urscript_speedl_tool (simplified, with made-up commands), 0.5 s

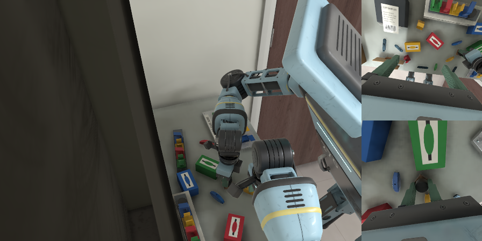R 108 983 689, 0 100 -1, 43 1 90, 30. L 159 752 438, 0 100 0, -18 0 98, 110. Base. Camera 1012, -4 70 71, 100 6 0

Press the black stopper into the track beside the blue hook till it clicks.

right: speedl(in_tool([0.017, 0.009, -0.118, 0.00, 0.00, 0.03]), a=5)
right: rq_move(206)
left: speedl(in_tool([0.000, 0.000, 0.000, 0.00, 0.00, 0.00]), a=5)
left: rq_move(0)
set_base([0.000, 0.000, 0.000])
